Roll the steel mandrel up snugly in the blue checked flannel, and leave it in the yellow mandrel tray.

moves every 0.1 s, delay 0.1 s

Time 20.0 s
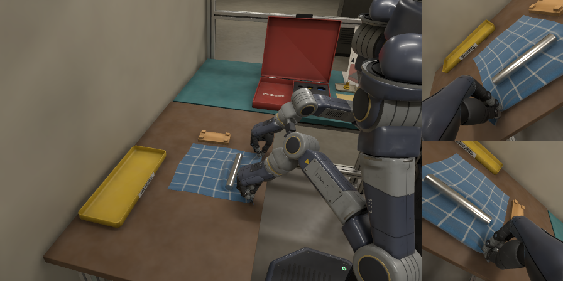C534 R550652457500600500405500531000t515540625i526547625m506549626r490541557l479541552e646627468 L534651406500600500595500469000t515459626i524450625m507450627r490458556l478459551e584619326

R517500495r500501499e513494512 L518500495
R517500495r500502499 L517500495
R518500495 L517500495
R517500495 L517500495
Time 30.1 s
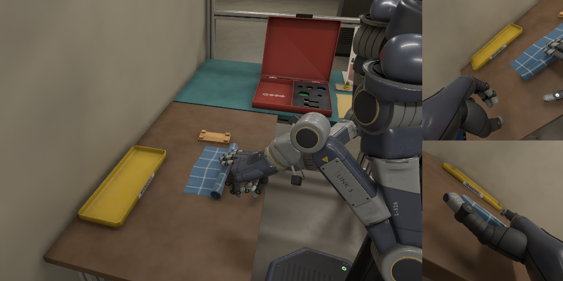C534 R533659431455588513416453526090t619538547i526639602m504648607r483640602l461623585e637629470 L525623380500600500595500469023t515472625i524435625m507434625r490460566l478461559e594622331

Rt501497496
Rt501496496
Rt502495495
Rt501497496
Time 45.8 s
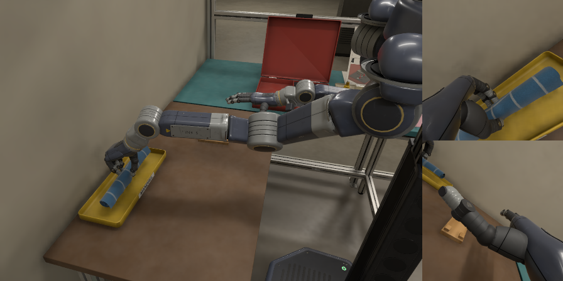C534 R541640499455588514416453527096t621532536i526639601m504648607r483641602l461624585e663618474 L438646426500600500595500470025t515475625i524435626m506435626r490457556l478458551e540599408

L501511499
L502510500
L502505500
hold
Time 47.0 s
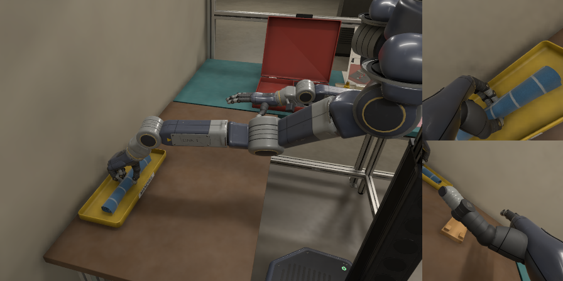C534 R542640499455588514416453527096t621532536i526639601m504648607r483641602l461624585e663618474 L439653425500600500596500471028t515475624i524432625m506431625r490459561l478460555e540600406

Lt500509500m500493500r500500502l500500502
Lt500503500i500498500m500498500r500500502l500500502
Li500501500r500500502
Lm500501500r500500502l500500502
Lr500500502
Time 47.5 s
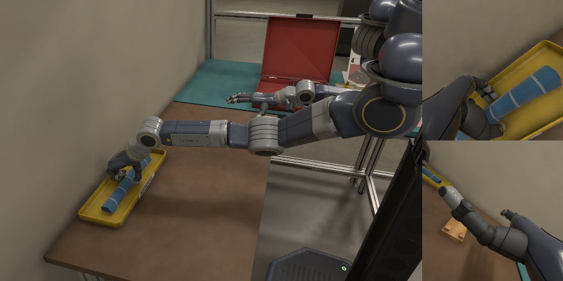C534 R542640499455588514416453527096t621532536i526639601m504648607r483641602l461624585e663618474 L439653425500600500596500471045t515483624i524423626m506423625r490460564l479460558e540600406

L500495499l500501501
L500486499
L501477499
L502472499
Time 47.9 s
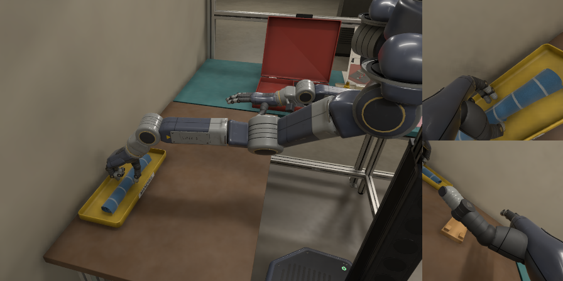C534 R541640499455588514416453527096t621532536i526639601m504648607r483641602l461624585e663618474 L439649425500600500596500471044t515483624i524424626m506424625r490460566l478461560e540600406

L507470497
L517469493e511500511
L527471488e518506512
L535474484e522511509
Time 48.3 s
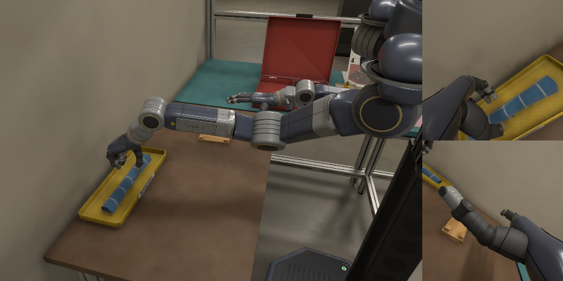C534 R541640499455588514416453527096t621532536i526639601m504648607r483641602l461624585e663618474 L443636423500600500596500471044t515483624i524424626m506424625r490460566l478461560e543599410

L540477482e524513505
L540478482e522512503
L536481483e518510502
L528485487e512506501
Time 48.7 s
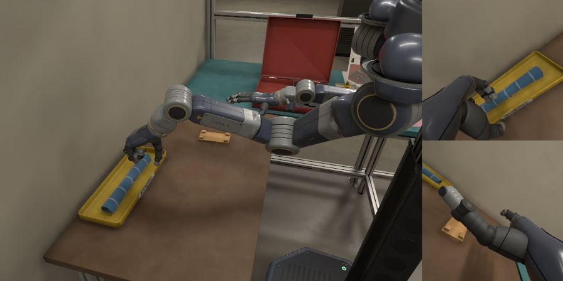C534 R542640499455588514416453527096t621532536i526639601m504648607r483641602l461624585e663618474 L460625416499600500596501471044t515483624i524424626m506424625r490460566l478461560e553605412

L518491491e506503501
L508496495
hold
hold
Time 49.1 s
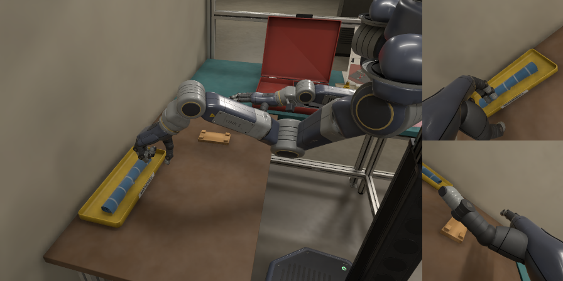C534 R542640499455588514416453527096t621532536i526639601m504648607r483641602l461624585e663619474 L466622412500600500596500471044t515483624i524424626m506424625r490460566l478461560e557607413

hold
hold
hold
hold
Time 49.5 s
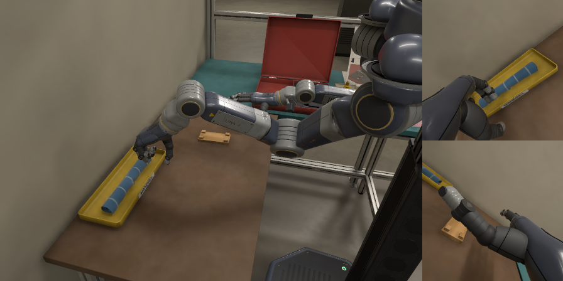C534 R542640499455588514416453527096t621532536i526639601m504648607r483641602l461624585e663619474 L466622412500600500596500471044t515483624i524424626m506424625r490460566l478461560e557607413

hold
hold
hold
hold
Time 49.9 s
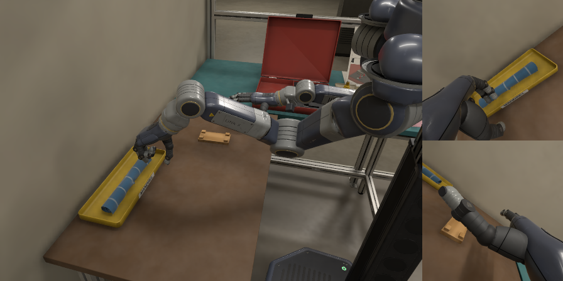C534 R542640499455588514416453527096t621532536i526639601m504648607r483641602l461624585e663619474 L466622412500600500596500471044t515483624i524424626m506424625r490460566l478461560e557607413

done
